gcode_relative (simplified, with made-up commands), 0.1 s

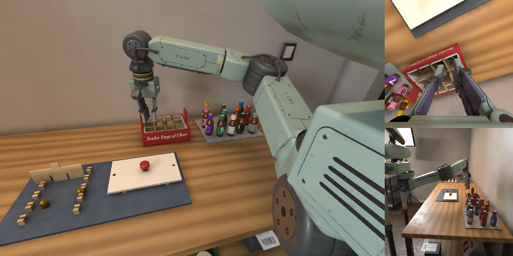R 736 213 127, 14 -5 -99, 39 92 1, 19. Base. Camera 131 222 418, 83 -24 -50, -26 -97 3

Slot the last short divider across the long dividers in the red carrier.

G91 G1 X-14.0 Y16.6 Z-1.7 A0.2 B0.5 C-4.4 S19.0
